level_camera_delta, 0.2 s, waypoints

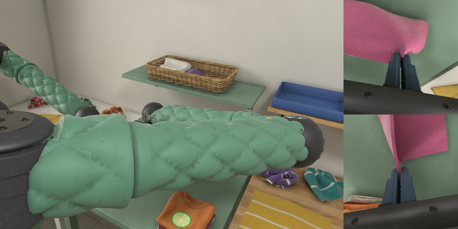R -71 638 813, -9 99 -5, 25 7 97, 3. L -256 639 859, 15 95 29, -96 7 26, 4. Base. Camera 1558, 1 46 89, 100 -3 0

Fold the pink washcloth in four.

R503507513493498502497 L502508509494498501496 B500500500
